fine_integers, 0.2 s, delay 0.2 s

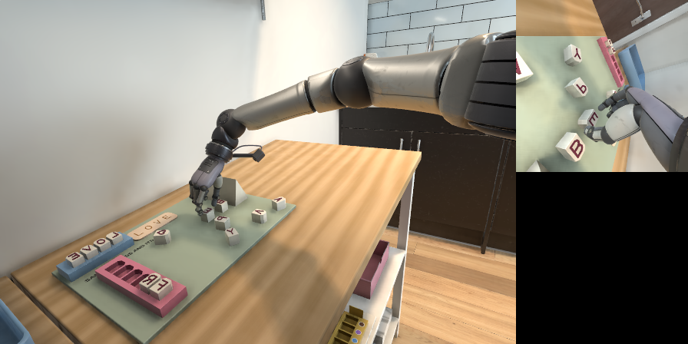R 421 -551 42, 17 -15 -97, 67 75 0, 22, tips 13 16 104, 13 63 105, 5 36 62, -8 34 55. Base. Camera 382 78 354, -13 -92 -36, -98 17 -10
42096,-55106,4250,10445,27352,-1176,2167,1291,1552,10428,1264,6327,10499,535,3631,6228,-831,3358,5540,0,0,0

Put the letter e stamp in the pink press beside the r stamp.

42348,-55256,3085,10436,27341,-1194,1401,1300,2016,10432,1269,5928,10503,535,3687,6164,-830,3358,5550,1,0,-1
